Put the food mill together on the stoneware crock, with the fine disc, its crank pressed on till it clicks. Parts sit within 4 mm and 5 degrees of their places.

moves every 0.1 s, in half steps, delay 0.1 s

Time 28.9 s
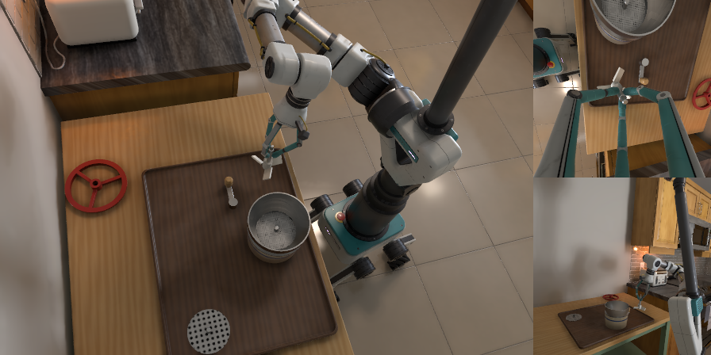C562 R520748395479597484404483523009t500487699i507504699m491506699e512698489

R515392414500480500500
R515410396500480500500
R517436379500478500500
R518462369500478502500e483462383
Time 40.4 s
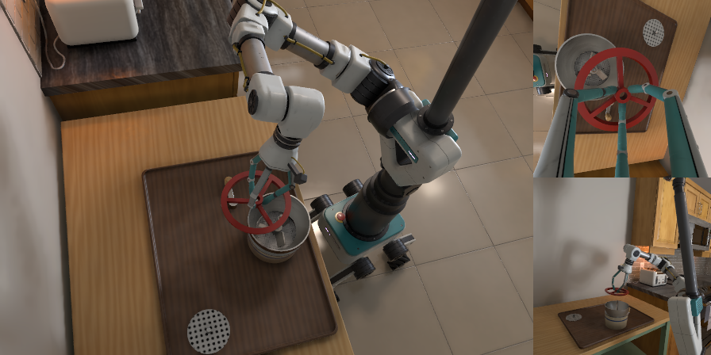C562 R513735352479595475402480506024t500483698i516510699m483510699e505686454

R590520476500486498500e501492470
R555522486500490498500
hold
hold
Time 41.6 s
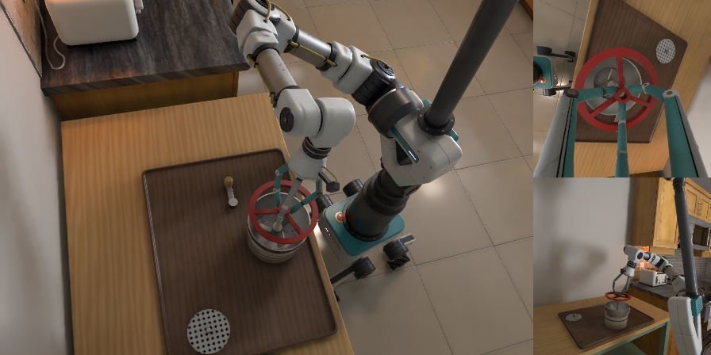C562 R527738348481595473402480498024t500483698i516510699m483510699e505683448

hold
hold
hold
R502522496506500501500
R501546494512500503500
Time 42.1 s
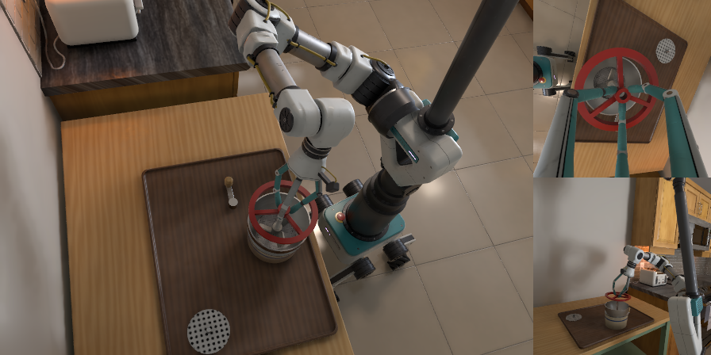C562 R527738348481595473402480498024t500483698i516510699m483510699e505683448

R501560494512500503500
R502556496
R502544500
R502536500
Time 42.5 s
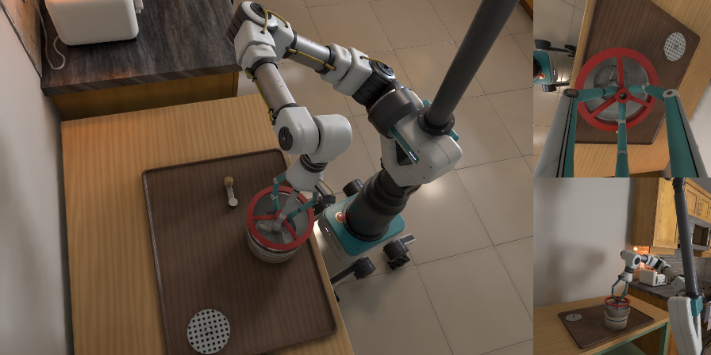C562 R527748348480596479402479497024t500483698i516510699m483510699e504686443

R502532500
R504530500
R504520500
hold
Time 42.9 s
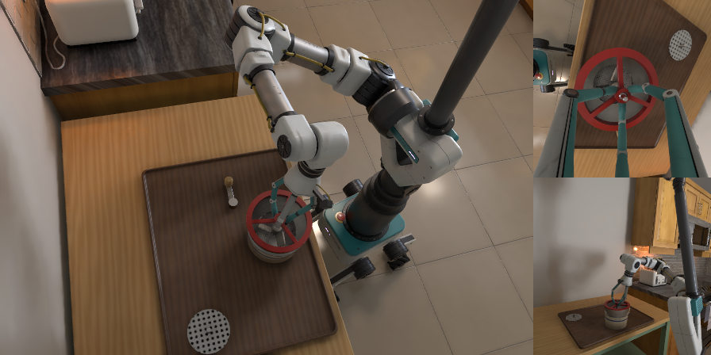C562 R527754348480596479402479497024t500483698i516510699m483510699e503688443

Rm516490494
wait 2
Rt500505499i493496498m508495497
R502500498t500501500i500500501m500500501
Rt500499500i501501500m499501500
R502494498t500498500i501501500m499501500
R502476500500504500500t500497500i502501500m499501500e505488508
R502452500498510498500t500501500i499500500m501499500e509478511
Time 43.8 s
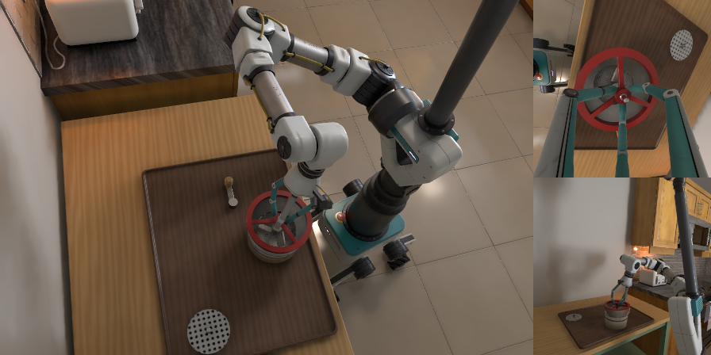C562 R527754348480596479402479497028t500482698i518511699m482512699e503689443

R500438502494524497500t500496500i503502500m497502500
R497436506491534495500t500495501i504502500m496501500
R486442516491542493500t500494501
R478450523491544493500t500497501
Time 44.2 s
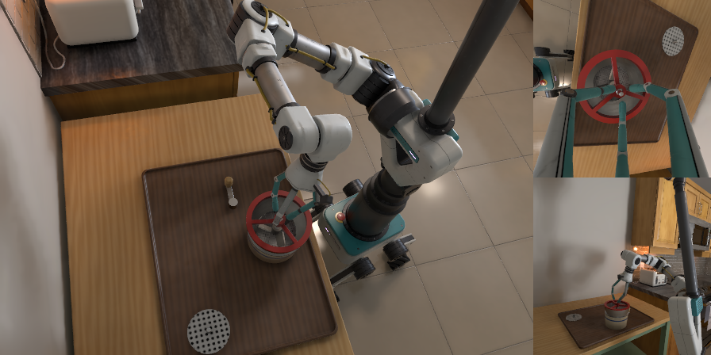C562 R526746348480595478402481508034t500477699i521512699m480513699e505684444

R469464530491546493500t500498500
R464478536491546491500
R458492539491546491500
R458502541489546493500e503512560
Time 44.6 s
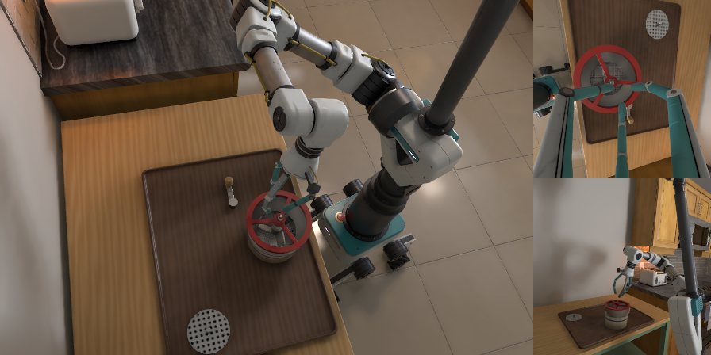C562 R521739353479595479407487534039t500474699i523513699m478513700e506683450

R458510539489546493500
R460516539489546493500
R462524538491546491500
R464530536491546491500
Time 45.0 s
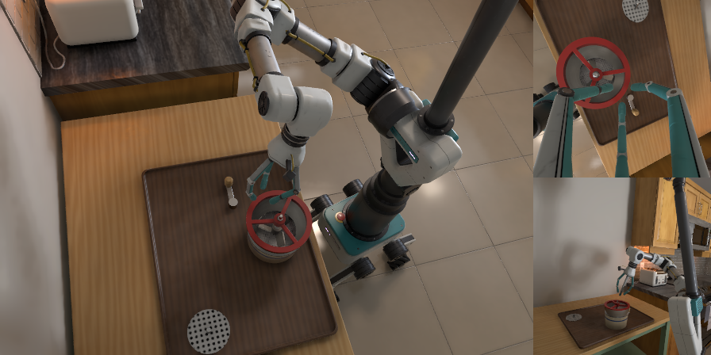C562 R513740360477595478419494559039t500474699i523513699m478513700e506685460

R466534534491546493500
R467536532491546493500
R469540530491546493500
R471542527491546493500e502522536
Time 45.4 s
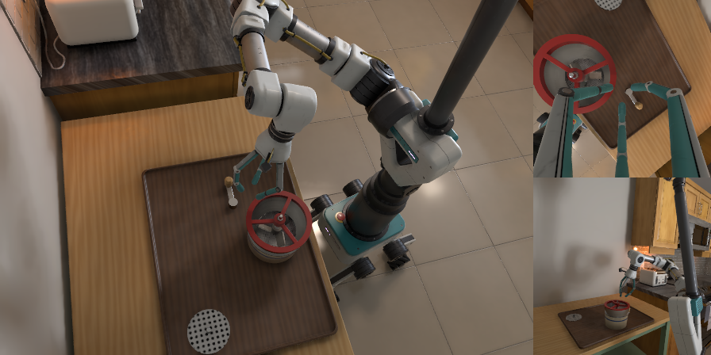C562 R507746366476595479438502578039t500474699i523513699m478513700e506689467

R473546525491546493500
R476548523489546493500
R480552520489546491500
R482554518489546491500
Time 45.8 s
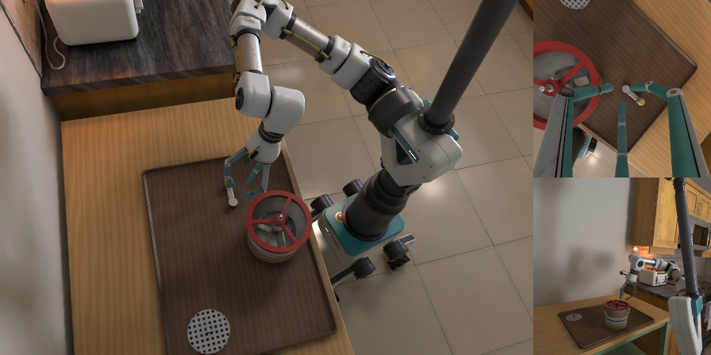C562 R502754371475595480461509592039t500474699i523513699m478513700e506693472

R489558511491544493500
R495562509491540493500
R498566502496528496500
R500566500e492524505
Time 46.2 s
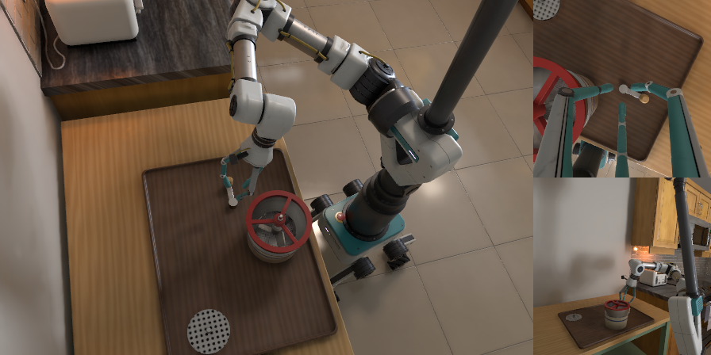C562 R499764373475595481486516598039t500474699i523513699m478513700e505698475

R502548500
hold
R504506500500500500500
R504498500
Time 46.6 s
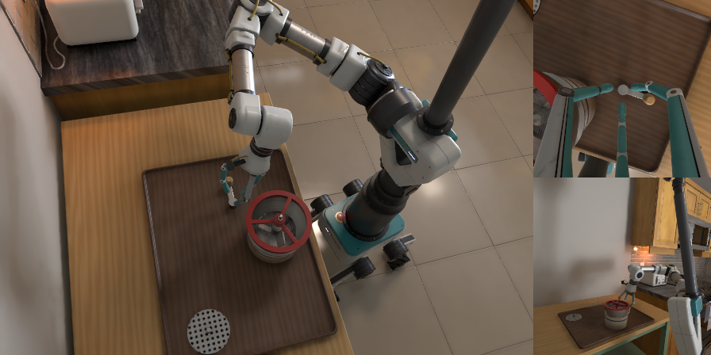C562 R498773374475595482493517598039t500474699i523513699m478513700e504700474

hold
hold
hold
R498520498498508498500
R492540497496514496500
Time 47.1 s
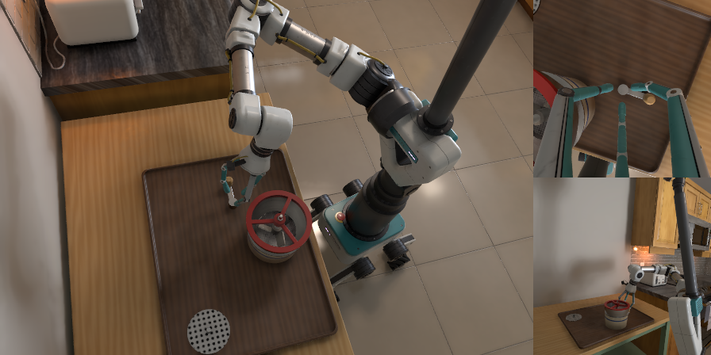C562 R499773374475595482493517598039t500474699i523513699m478513700e504700474

R492552497496514496500
R494548497496510498500
R500540498498506500500
R502532498t500502500i498499500m503499500
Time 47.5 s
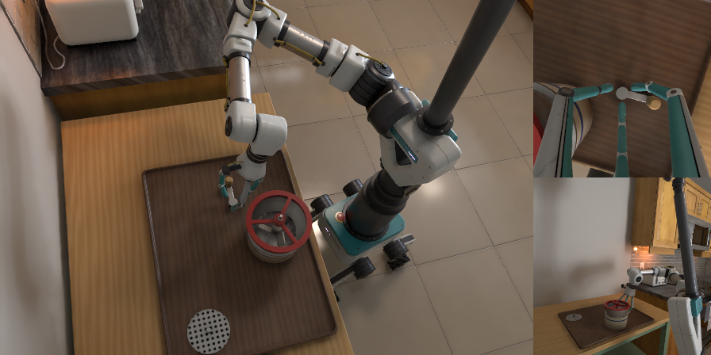C562 R497781373475595482500519598039t500474699i523513699m478513700e503704474

R502522500t500508500i493496500m507496500
R502512500t500504500i498499500m501499500
Rt500505499i493496498m506496498
Rt500502500i498499500m502499500
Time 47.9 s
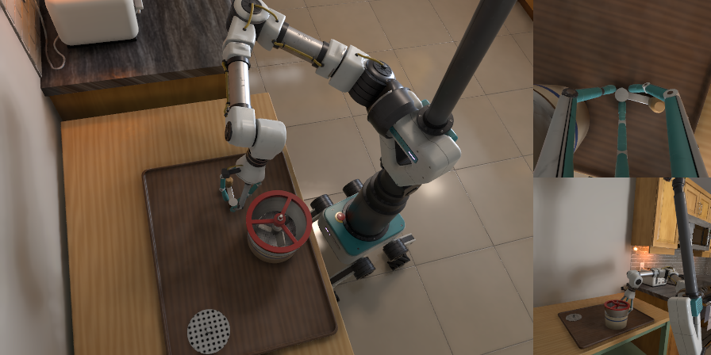C562 R497785373475595482501519598029t500479699i518511699m482511700e503706474

Rt500504500i496498500m504498500
Rt500503501i498499501m498501501
Rt500499500i500500501m501500500
Rt500504498i494497498m506496498
Rt500509497i489493496m512493496
Rt500507498i492495497m509495497
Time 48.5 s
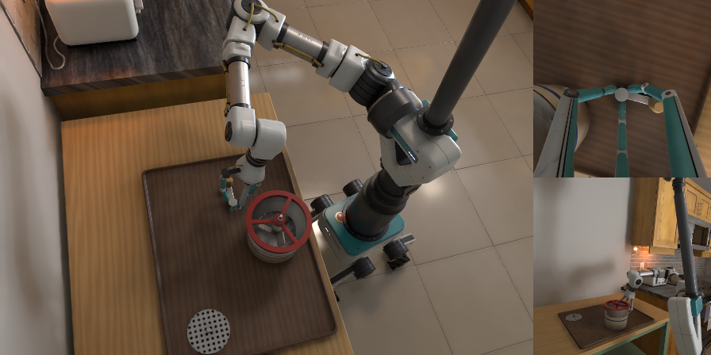C562 R497785373475595482501519598024t500481699i516509700m484509699e503706474

R504480500500498500500t500508498i491494497m510494497
R504448500500496500500i490494497e509480509
R506412497500492500500i490494496m510494496e513466513
R509386495500486500500i489494496m511494496
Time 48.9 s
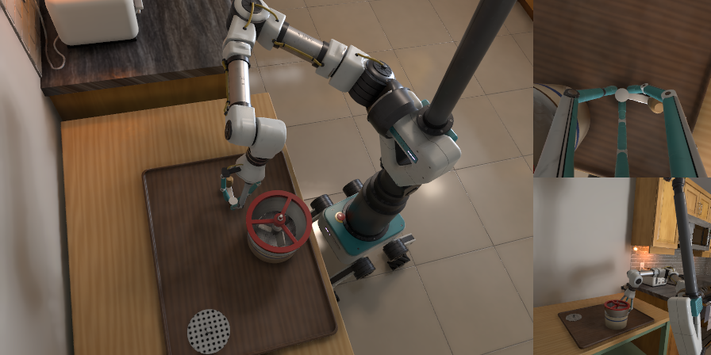C562 R497783373475595481500519598021t500483699i515509699m485509699e503705474

R517372488500484500500m512494496
R522368483500482500500t500508497i488492495m513493495
R533370472500482500500t500510497i487491495m515492495e510452481
R546376463500480500500i486491494m515492494e509448469
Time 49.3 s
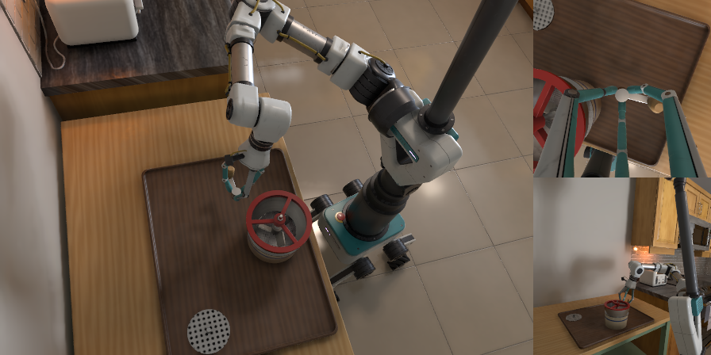C562 R499763372477595479492520598021t500484699i514509699m485509699e505698475

R559388451500480500500e507446451
R572402442500480500500e506446443
R585424432500482500500
R594446423500482500500
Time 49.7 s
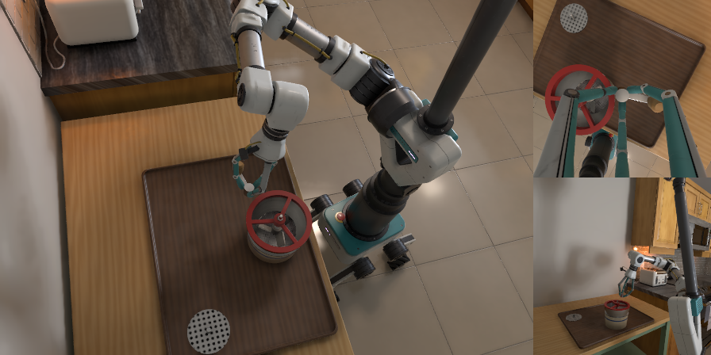C562 R507744364479595476481520596020t500484698i514509699m485509699e507688467

R592470423500484500500
R583488432500486500500
R563498451500490500500
R537500472500494500500
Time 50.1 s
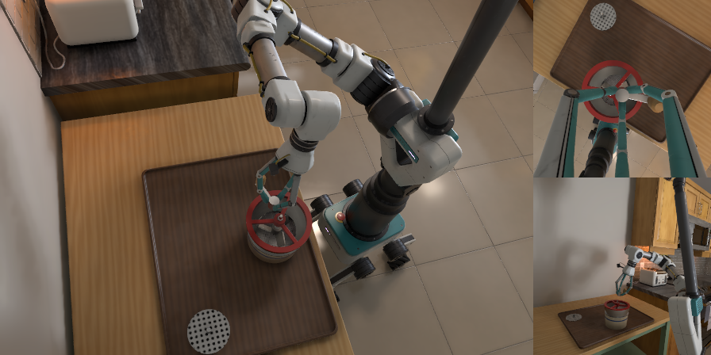C562 R522738352482595475472519594020t500484698i514509699m485509699e507681453

hold
hold
hold
hold
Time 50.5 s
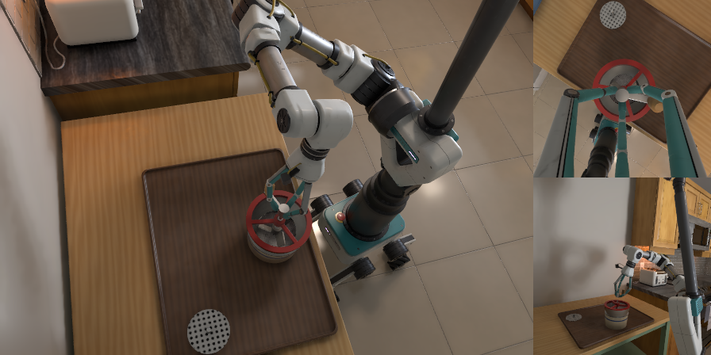C562 R526738348482595475470519593020t500484698i514509699m485509699e507680448

hold
hold
R502506496508500499500
R499514494518500498500e500496468
R499522490522500498500e500496460
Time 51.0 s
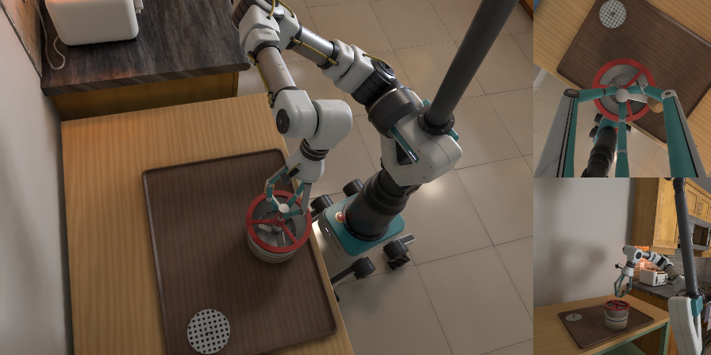C562 R526738348483596476470518594020t500484698i514509699m485509699e507680448

R499522490522500498500e500498460
R502522496m516492494e497506472
R502524498e495510489
R504526500
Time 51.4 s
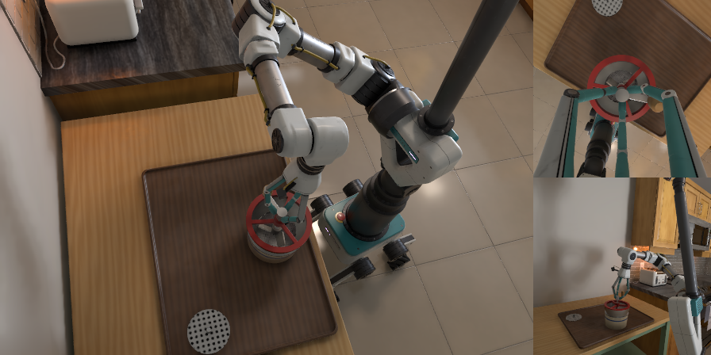C562 R526743348484598487470508595020t500484698i514509699m486509699e507679441

R504526500
hold
R502508500
hold
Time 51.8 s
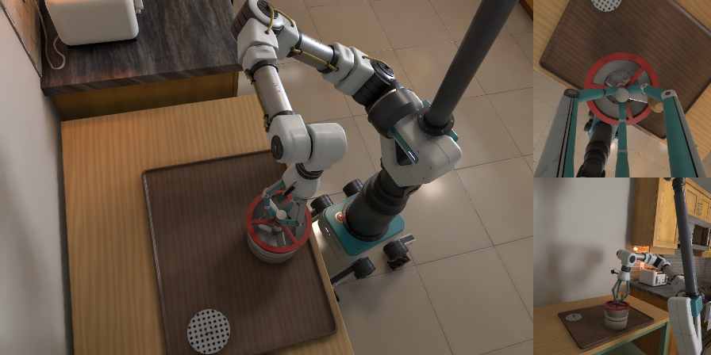C562 R526747348484598487470508595020t500484698i514508699m486509699e507680440

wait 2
R502500498t500505499i493496498m508496498
Rt500501500i500500501m500500501
Rt500499500i501501500m499501500
Rt500498500i501501500m499501500
Rt500498500i502501499m499501499
Rt500497500i502501500m498501500
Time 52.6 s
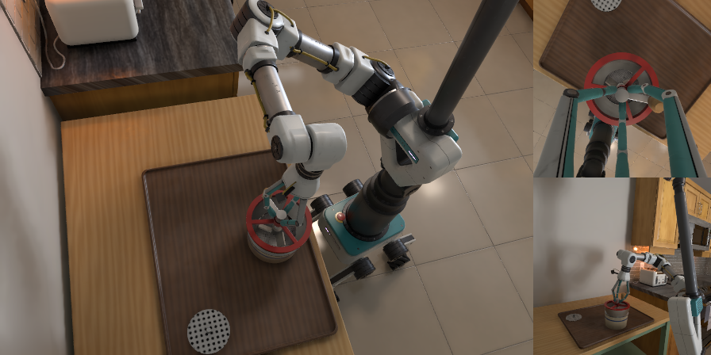C562 R526747348484598487470508595024t500482699i516509699m484510699e507681440

Rt500495500i505503500m495503500
Rt500495500i505503500m495502500
hold
Rt500498501i502501500
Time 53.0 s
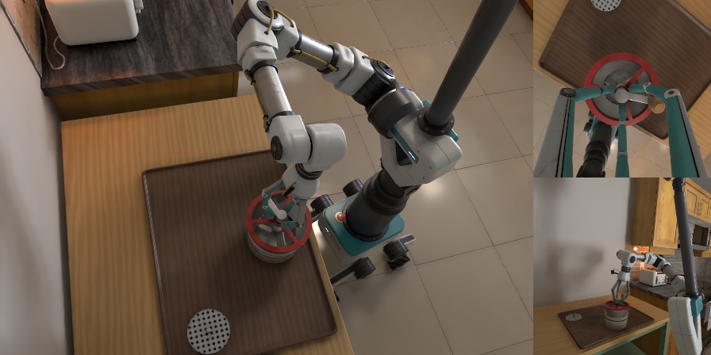C562 R526747348484598487470508595034t500477699i520512699m479513699e507681440

R502492500502500498500
R500480498505500493500
R500470496511500489500t500505500i496497500m504497500
R500466496514500484500t500510500i491495500m509495500
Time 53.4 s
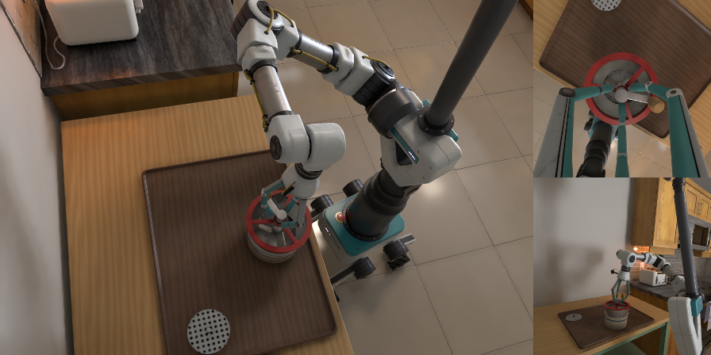C562 R526746348486598488470507595038t500475700i522513699m478513699e507681440

R498470496516498482500t500512500i490494500m510494500
R498480496516498480500t500511500i490494500m510494500
R500492496512500485500t500505500i496498500m504498500
R502500498t500503500i496498500m504498500
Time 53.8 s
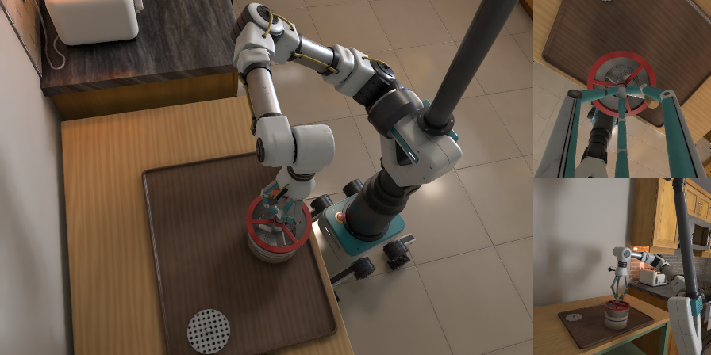C562 R526742348496600497470502595013t500488700i511507699m488507699e507681436

R502506498t500504499i496498499m504498499
R502508500t500511496i488493495m513493495
R502512500t500502499i498499499m502499499
R504516500t500497501i502501501m498501501
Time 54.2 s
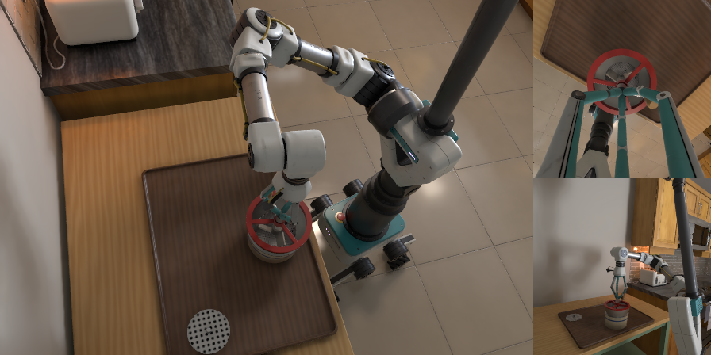C562 R526742348500600500470500595000t500494698i505503698m494503698e506682434

R504520500
R502526498
R502532498t500501500i496498499m503498499
R502534498t500506498i491494497m509494497
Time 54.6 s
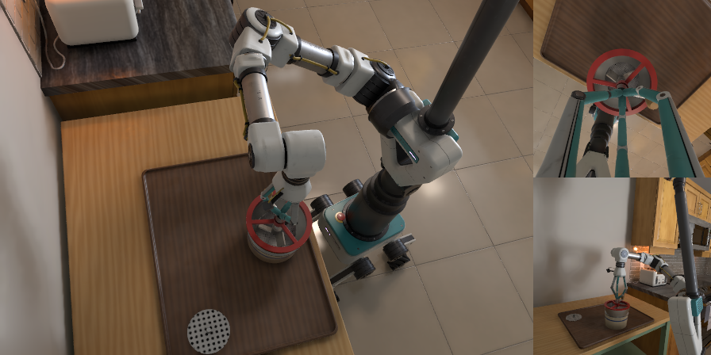C562 R526743348499600499470501596000t500495698i505504698m495504698e506683434

R502536498t500510496i485491494m515491494
Rt500515494i479487490m521487490
Rt500518492i475485488m525485488
Rt500522490i470482484m529482484
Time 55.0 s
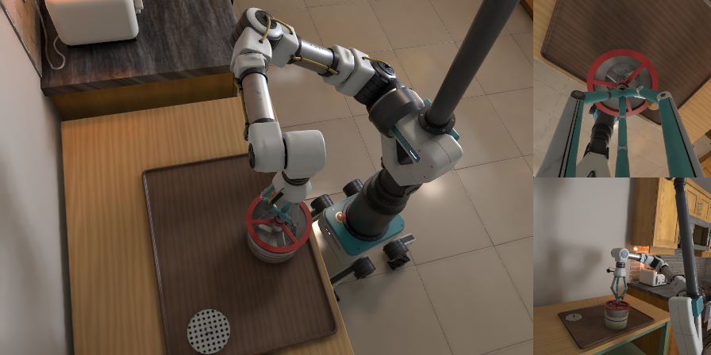C562 R526744348499600498471501596000t500496696i504504696m496504696e506683434

Rt500525488i467479481m533479481
Rt500527488i465478480m535479480
R500526500t500527488i464479480
R500500500t500519492i473484487m526484487e500498504
R502468504500500502500t500501500i493495498m506495498e508482513
R509434511489500509500t500484503i512506503m488506503e516464536
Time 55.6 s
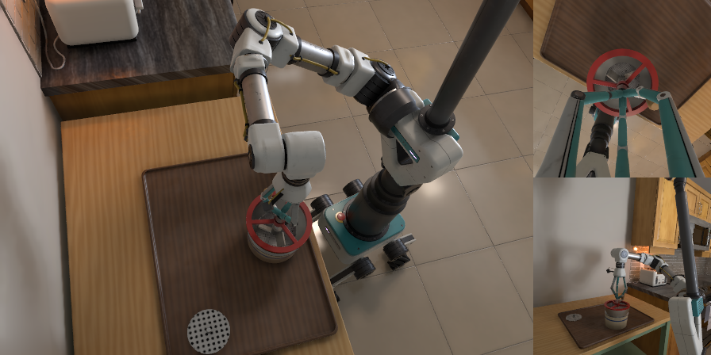C562 R526744348500600499470501596000t500497696i504503696m496503696e506683434

R521402522478500517500t500478503i519510503m481510503
R530392537470500521500t500475503i522513503m478513503
R535400544468500522500t500479501i520512501m480512501
R531420543472500519500t500484500i515509500m485509500
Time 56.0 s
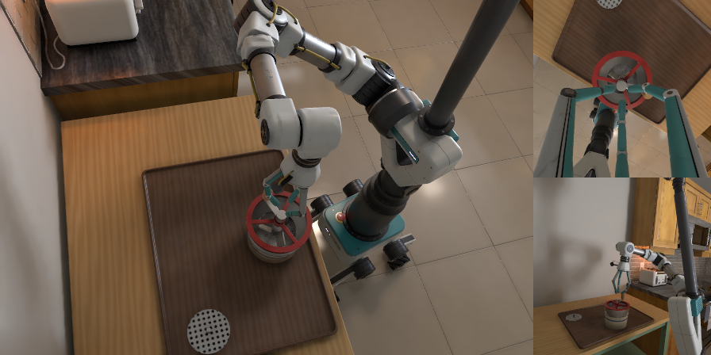C562 R527731350492599490470508595036t500475699i521512699m479512699e509676441

R528438535477500515500
R521462522487500510500
R511480511
hold
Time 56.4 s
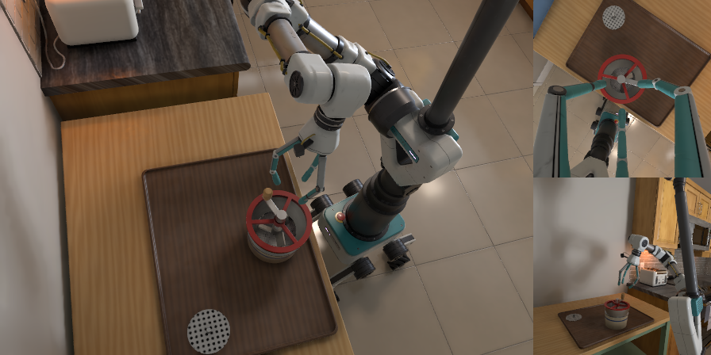C562 R531719356483595475469518593069t500459699i535520699m465520699e512672453

hold
hold
hold
hold
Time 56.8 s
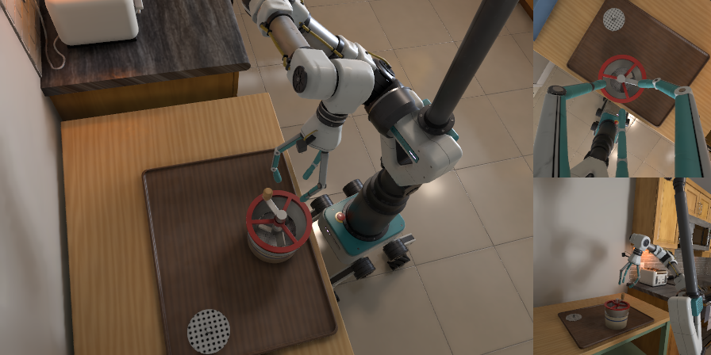C562 R531718356482595475469519593069t500459699i535520699m465521699e513672454

hold
hold
hold
hold
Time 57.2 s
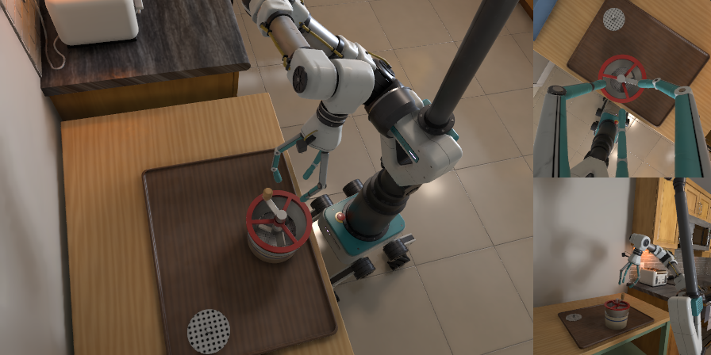C562 R531718356482595475469519593069t500459699i535520699m465521699e513672453

hold
hold
hold
hold
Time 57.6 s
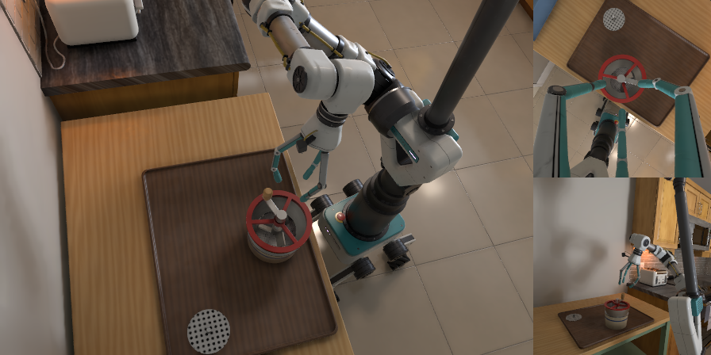C562 R531718356482595475469519593069t500459699i535520699m465521699e513672453

done
